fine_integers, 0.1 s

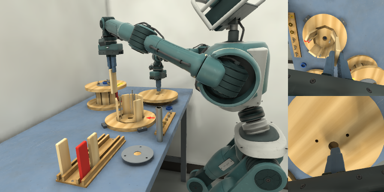R 433 -382 80, 0 0 -100, -47 -88 0, 0. L 555 -4 268, 0 0 -100, 99 -16 0, 9. Base. Camera 80 904 424, 32 -91 -28, -95 -32 -5
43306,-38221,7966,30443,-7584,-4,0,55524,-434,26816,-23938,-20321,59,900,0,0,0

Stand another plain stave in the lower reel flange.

43305,-38217,7993,30451,-7586,-7,0,56009,-3785,23966,-24055,-20164,79,0,-5,3,0
